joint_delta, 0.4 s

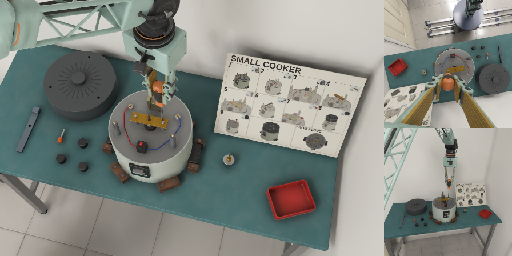R joints 33 36 85 -1 59 165, 731 -458 1127, -2 0 -100, 31 95 0, 32. Torso joints 146. Base. Camera 168 -679 2141, 43 10 -90, 24 -97 0

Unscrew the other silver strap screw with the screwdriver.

R500505506500490495469 B500500500
